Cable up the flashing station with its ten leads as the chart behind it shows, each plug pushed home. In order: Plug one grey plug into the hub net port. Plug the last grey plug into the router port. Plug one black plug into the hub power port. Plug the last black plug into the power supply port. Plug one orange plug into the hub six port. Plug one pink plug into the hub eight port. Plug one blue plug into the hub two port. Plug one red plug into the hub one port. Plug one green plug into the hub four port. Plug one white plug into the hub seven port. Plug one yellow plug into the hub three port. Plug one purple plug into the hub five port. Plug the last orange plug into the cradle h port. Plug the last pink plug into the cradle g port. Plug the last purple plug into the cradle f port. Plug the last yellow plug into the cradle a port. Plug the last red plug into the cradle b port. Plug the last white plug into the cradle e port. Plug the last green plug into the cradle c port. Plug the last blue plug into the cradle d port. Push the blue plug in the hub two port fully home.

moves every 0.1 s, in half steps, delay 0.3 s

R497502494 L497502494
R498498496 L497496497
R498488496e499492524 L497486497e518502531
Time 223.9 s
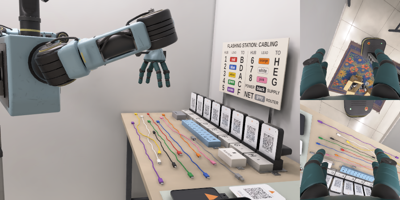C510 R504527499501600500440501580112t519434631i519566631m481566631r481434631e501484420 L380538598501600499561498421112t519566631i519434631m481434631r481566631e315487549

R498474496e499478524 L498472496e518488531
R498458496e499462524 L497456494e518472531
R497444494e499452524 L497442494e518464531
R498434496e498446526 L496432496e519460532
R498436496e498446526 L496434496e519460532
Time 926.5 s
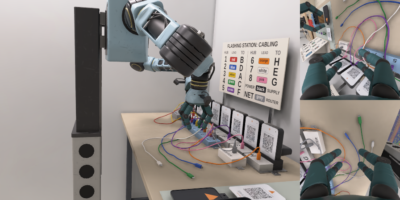C510 R541562474499600507403500475039t519472631i519527632m481528631r481472631e520497398 L553552544516571431485570569039t519527631i519472631m481472632r481527631e483511623

R402574476474490492500
R422570487480492495500
R443560496487494496500
R466548504
R483536506
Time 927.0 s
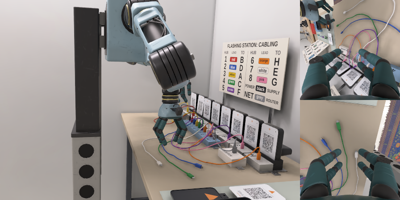C510 R519577469504599488405500468039t519472631i519527632m481528631r481472631e514506400 L541548546515571431485570569039t519527631i519472631m481472632r481527631e472502630

R492522506
hold
R499504501
hold
hold
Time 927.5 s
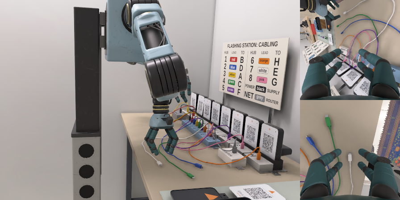C510 R513585469506599484406500466039t519472631i519527632m481528631r481472631e510513404 L541548547515571431485571569039t519527631i519472631m481472632r481527631e472502630

R497500500
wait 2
R500504497499500499500t500511500i500494500m500489500r500511500
R500510494
R503520491t500506500i500494500m500495500r500506500
R502526489500498500500t500503500i500494500m500495500r500504500
R502532489t500502499i500498499m500498499r500502499
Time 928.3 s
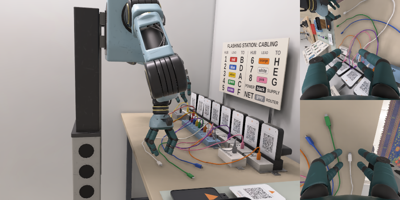C510 R514586469506598484406500466032t519477632i519525632m481524631r481477632e510513404 L541548547515571431485571569039t519527631i519472631m481472632r481527631e472502630

R501532490t500506498i500493498m500493498r500508498
R500530492500498500500t500501500i500497500m500499500r500501500
R498524496
R499520499
R499518499500500500500t500499500r500499500
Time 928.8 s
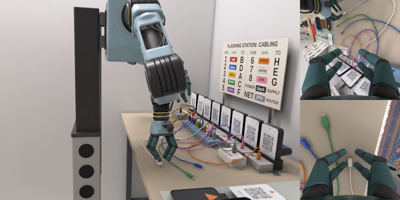C510 R514592467506598483406500465017t519485630i519518630m481516630r481485630e510513404 L541548546515571431485571569039t519527631i519472631m481472632r481527631e472502630

R499514499
R499510499
R499506499
hold
hold
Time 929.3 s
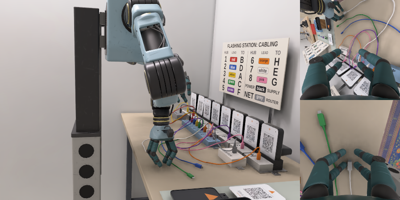C510 R514596467506598483406500465017t519483631i519517631m481517631r481484631e510514405 L541548547515571431485571569039t519527631i519472631m481472632r481527631e472502630

hold
Rm500492500r500508500
Rm500484494r500516494
hold
Rm500485493r500515493
Rm500485492r500515492
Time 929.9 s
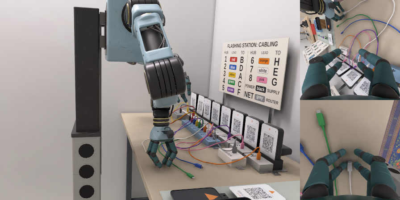C510 R514596467506598483406500465017t519483631i519517631m481514631r481487631e510514405 L541548547515571431485571569039t519527631i519472631m481472632r481527631e472502630

Rm500486492
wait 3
R499494499 Lt500503500i500498500m500498500r500503500
R499488499
R500476503 Lt500502500
R506468508503500500500
R518464522509502503500
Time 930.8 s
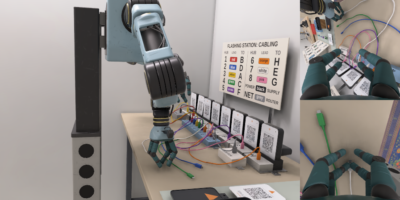C510 R514596467506598483406500465017t519483631i519517631m481507628r481494628e510514405 L541548547515571431485571569041t519529631i519472631m481471632r481528631e472502630

R534466534514502505500
R547468549521504506500
R556472558524504506500
R562472563526506508500
R563472564529506508500
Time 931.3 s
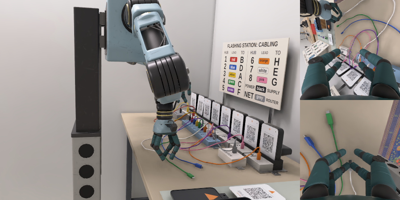C510 R518590471504599488406500466017t519483631i519517631m481507628r481494628e511513404 L541548546515571431485571569043t519530631i519471631m481470632r481530631e472502630

R563470564530506509500
R562470563536506509500 L498500496
R561468560540506510500 L501504484
R560468559544508511500 L502512469
R561466557546508513500 L504524440
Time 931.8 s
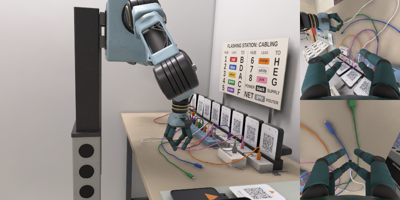C510 R530584484499600506405501469017t519483631i519517631m481507628r481494628e517513407 L541548547515571431485571569043t519530631i519471631m481470632r481530631e472502630

R560466556546510513500 L507534419
R560466556546510513500 L510538408
R556468555546510513500 L511540409
R547472547540508510500 L513536425
R535478536531506507500 L514532444
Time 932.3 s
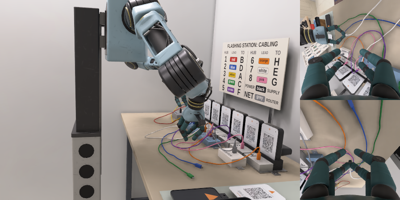C510 R542578496492593535403501475017t519483631i519517631m481507628r481494628e520511407 L542552537515571431485571569043t519530631i519470631m481470632r481530631e475508626

R521488522 L513524466
R509494511 L511516480
L507508490
L501504496
hold
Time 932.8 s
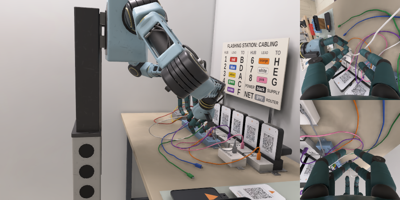C510 R551573505488582555402500479017t519483631i519517631m481507628r481494628e522511408 L545559524514571431485571569043t519530631i519470631m481470632r481530631e482518616

hold
hold
hold
hold
hold
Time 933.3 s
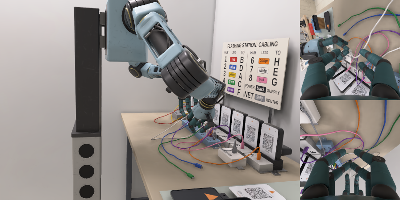C510 R551573505488582556402500479017t519483631i519517631m481507628r481494628e522512408 L546560523515571431485571569043t519530631i519470631m481470632r481530631e483519615

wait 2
L500506494496502499500t500495500i500506500m500506500r500495500
L501516490491502497500
L502530480483500498500t500495500r500495500
L505540474479500496500t500495500i500506500m500506500r500495500
L503542470477500495500t500495500i500506500m500506500r500495500
L499538469479500496500t500495500i500506500m500506500r500495500
L492528473t500495500i500506500m500506500r500495500
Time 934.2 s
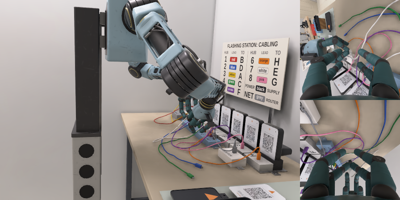C510 R551573505488582556402500479017t519483631i519517631m481507628r481494628e522512408 L546562522515568428486573566034t519526631i519475631m481475632r481526631e482520614

L487520479t500495500i500506500m500506500r500495500
L485512484t500495500i500506500m500506500r500495500
L487506491t500495500i500506500m500506500r500495500
L490502493t500495500i500506500m500506500r500495500
Lt500495500i500506500m500506500r500495500
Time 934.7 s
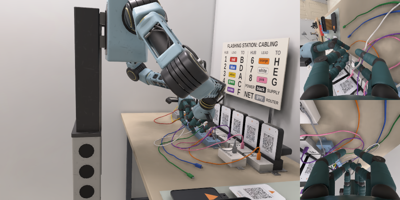C510 R551573505488582556402500479017t519483631i519517631m481507628r481494628e522512408 L546569516515558420487581557019t519519631i519483631m481483632r481519631e480524609

Lt500495500i500506500m500506500r500495500
Lt500495500i500506500m500502499r500495500
Lt500495500i500506500r500499500
Lt500495500i500506500
Lt500494499m500501499r500500499
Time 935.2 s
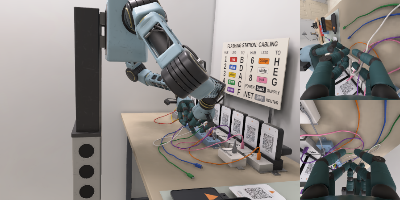C510 R551573505488582556402500479017t519483631i519517631m481507628r481494628e522512408 L544569515516558420487581557003t519511631i519492631m481490632r481512631e479525609

Lt500493499
Lt500494499i500505498r500499500
Lt500491495i500516492m500513495r500487495
Lt500481489i500531481m500527485r500473486
Lt500473481i500542466m500538472r500462473
Lt500471480i500543463m500540469r500461470
Lm500539469r500461470
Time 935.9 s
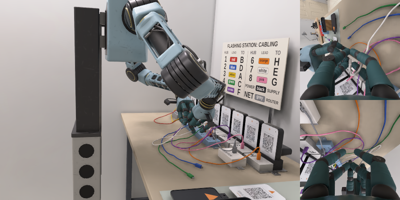C510 R551573505488582556402500479017t519483631i519517631m481507628r481494628e522512408 L544569514516558420487581557000t519505632i519495633m481491631r481510631e479525609

Lt500473481
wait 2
Lt500502498i500512492
Lt500513500i500493499
hold
Li500493499
Li500492499
Li500493499
hold
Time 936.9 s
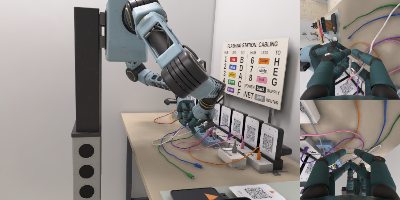C510 R551573505488582556402500479017t519483631i519517631m481507628r481494628e522512408 L544570514516558420487581557004t519514630i519493631m481492631r481509631e479525609

hold
hold
Rm500493496r500508496
Rm500499500r500499500
Rt500498500i500502500m500502500r500498500
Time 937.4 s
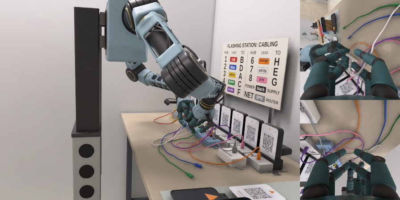C510 R551573505488582556402500479017t519483631i519517631m481507628r481494628e522512408 L544570514516558420487581557017t519517631i519484630m481492631r481509631e479525609

Rt500490500i500509500m500513502r500486502
Rt500490500i500511500m500518502r500482502
Rt500492500m500517502r500483502
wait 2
Rr500497501
Rm500502501
R500498497
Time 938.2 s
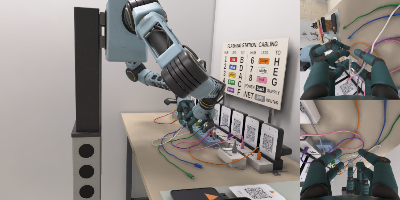C510 R551573505488582556402500479038t519473631i519527631m481524630r481476630e522512408 L544569515516558420487581557017t519517631i519483630m481492631r481509631e479525609

R500494492m500501500
R502488483
R503480473
R510476469 L503494506503500500500
R517476470500502500500 L509486517510500501500
R536482485497508500500 L519472532519500504500
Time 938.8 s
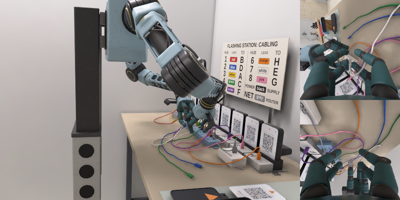C510 R551572504488582556402500479039t519473631i519528631m481527631r481472631e522511407 L544569515516558420487581557017t519517631i519483630m481492631r481509631e479525609

R560490507496514502500 L531458551533500506500
R583496528494520500500 L543450565541500509500
R599500543493524499500 L551452575547500508500
R605502549491526497500 L552464576548500510500
R606502550491526497500 L551480578548500510500
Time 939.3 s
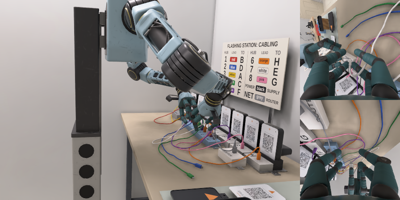C510 R556568499490583555402500483039t519473631i519528631m481527631r481472631e523507405 L547566519515565425486576563017t519517631i519483630m481492631r481509631e482523611

R596502546491524497500 L551492578550500511500
R579500538493520499500 L551502578551500510500
R552500527496514499500 L552506576551500510500
R527500515 L552508576551500510500
L551508575551500510500
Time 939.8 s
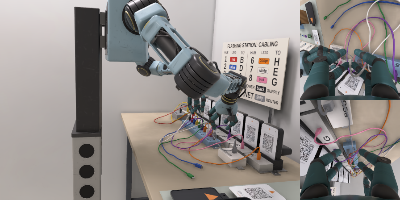C510 R577569508499585552400499499039t519473631i519528631m481527631r481472631e532514419 L557561534510586450482551584017t519517631i519483630m481492631r481509631e495516613

L551510575551500510500
L547524566546500507500
R499498499 L543548557537500507500
L537572540526500505500
L529586525
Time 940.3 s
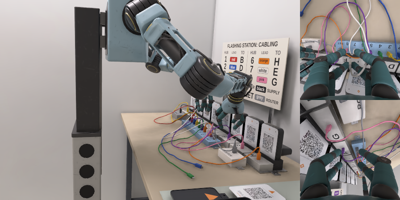C510 R584569511502586550400499505039t519473631i519528631m481527631r481472631e535515424 L568563550503598482480518596017t519517631i519483630m481492631r481509631e507511609

L526582513
L523566508
L519544504
L513528501
hold
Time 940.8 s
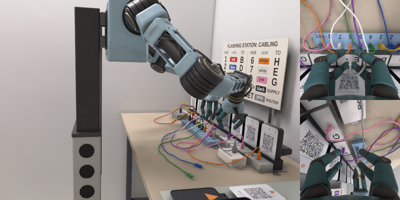C510 R585569511502586550400500505039t519473631i519528631m481527631r481472631e535515424 L576576558499600499479501598017t519517631i519483630m481492631r481509631e513511602

L503508500
hold
hold
hold
hold
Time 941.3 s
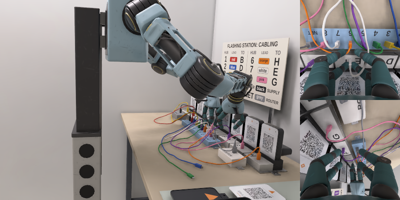C510 R585569511502586550400500505039t519473631i519528631m481527631r481472631e535515424 L578582559500600499479500598017t519517631i519484630m481492631r481509631e514512598

L500500500
L501502499
L506502497
L508502494500498500500
L511504494
L510504493
L511504494
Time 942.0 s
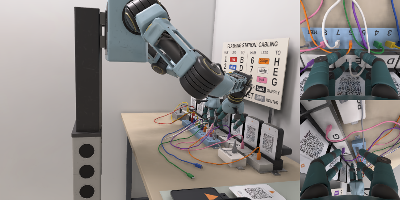C510 R584569511502586550400500505039t519473631i519528631m481527631r481472631e535515424 L579582558500600499479501598016t519517631i519484630m481492631r481509631e515512598

L511502494497500500500
L511502494
L511504494497498500500
L507506496
L504508496
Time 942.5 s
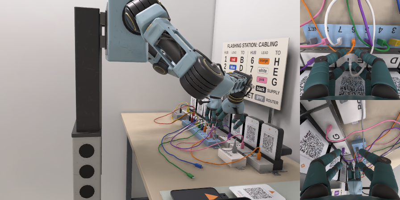C510 R585569511502586550400500505039t519473631i519528631m481527631r481472631e535515424 L581583557499600499479501598016t519517631i519484630m481492631r481509631e517512595

L501510499
L500512500
L499514501
L497514500
L497514500
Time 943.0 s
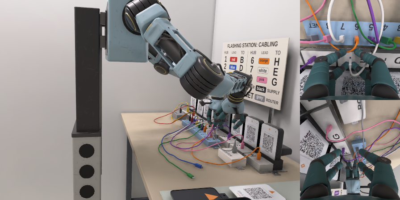C510 R585569511502586550400500505039t519473631i519528631m481527631r481472631e535515424 L583585556499600498478502597016t519517631i519484630m481492631r481509631e518512593

R499500501 L497518500
L499522501
L499524501
L499526501
hold
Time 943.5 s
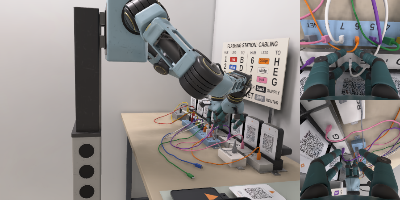C510 R584569511502586550400500505039t519473631i519528631m481527631r481472631e535515424 L583586556500600498478502597016t519517631i519484630m481492631r481509631e518512592

L499516501
hold
hold
hold
R501484496 L499508501t500510501i500487501m500504495r500496496
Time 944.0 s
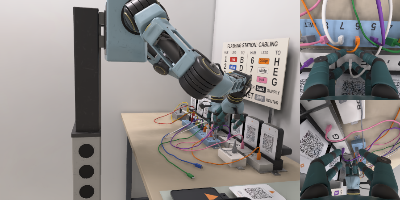C510 R584569511502586550400500505039t519473631i519528631m481527631r481472631e535515424 L583588556500600498478502597016t519517631i519484630m481492630r481509630e518513591

R500466486499500499500 L499502501i500484501m500473500r500524500
R492448468496498499500 L500500500t500509500i500484500m500470499r500527499
R480446451491494497500 L499496499t500505500i500488500m500471500r500526500
R458468431481488496500 Lt500504499m500493500r500507500
R442498416474480495500 Lt500503500i500498501m500504501r500497501
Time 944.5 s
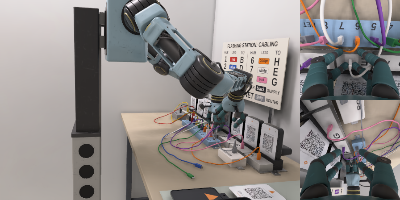C510 R585566510503586550400500505039t519473631i519528631m481527631r481472631e535514423 L583589556500600498478502597034t519525631i519474631m481483630r481518630e518513591

R430526405469476493500 Li500504500m500508501r500493501
R427540402467472494500 Li500506500
R425546399464472494500 Lt499500500
R422548399464472494500 L499498501t500499500i500504500
R423544398463472493500 L497494503i500503500
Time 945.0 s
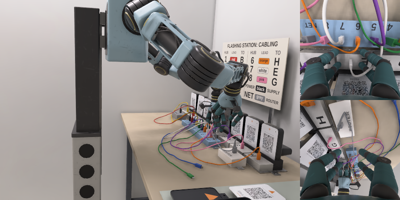C510 R576564495502593538400504495039t519473631i519528631m481527631r481472631e532508412 L583588556499600498478502597045t519530631i519468631m481471631r481529631e518513591

R422538396463472493500 L497486503t500498500i500503500
R421526394463472493500 L496470502
R423514392463472493500 L494450500
R423506392463474493500 L490428499i500501500
R424508394464474494500 L484408499
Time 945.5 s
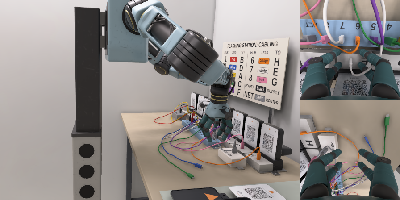C510 R561572474502599515403506475039t519473631i519528631m481527631r481472631e525501402 L583587556499600498478502597040t518528631i519472631m481472631r481528631e518513591

R430520402467476494500 L476392497497500500500i500499500e497474544
R439538416472478495500 L464386494494500500500
R453550442479484496500 L450400492484500499500
R465552470 L433422489473500497500
R477544489493496499500 L422444487462502494500
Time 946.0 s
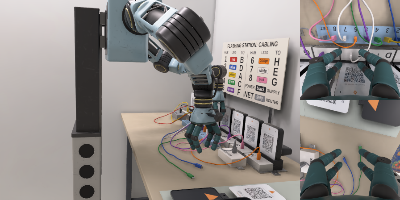C510 R546576452506599492410502457039t519473631i519528631m481527631r481472631e517489393 L581571555500600497478503597038t518528631i519473631m481472631r481527631e517510597

R484532502 L413458487453502492500
R490520505 L409464486449502490500
L408468485449500490500
R497504503 L409470483449500490500
L409472483449500490500
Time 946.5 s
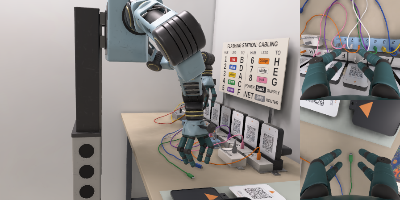C510 R541585447508598485412500452039t519473631i519528631m481527631r481472631e515491393 L568557552505597477479524595039t518528631i519472631m481472631r481527631e507509611

L410472482449500490500
L412472483449500490500
L426476485456502492500
L442482489466502495500
L466488493479500496500
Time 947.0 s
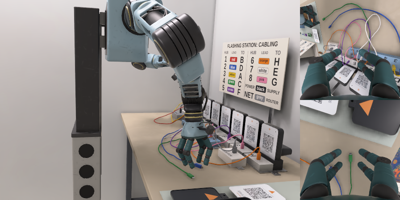C510 R541586447508598485412500452039t519473631i519528631m481527631r481472631e515492393 L550550549512583445482556581039t518528631i519472631m481472631r481527631e485509624

hold
hold
hold
R497500500 L497500500
hold
